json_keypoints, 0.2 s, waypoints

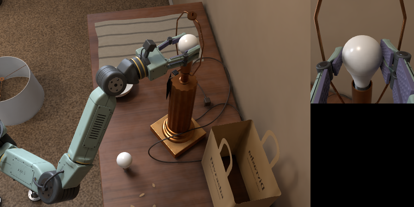R 899 36 557, 93 37 0, 37 -93 0, 55. Camera 695 -623 1338, 9 52 -85, 99 -16 0
{"arm": {"points": [787.0, -7.6, 557.5, 884.9, 71.3, 556.8, 912.5, 1.2, 557.1]}}

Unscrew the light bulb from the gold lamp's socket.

{"arm": {"points": [804.3, -37.5, 557.3, 878.0, 63.8, 557.0, 921.5, 6.5, 557.0]}}
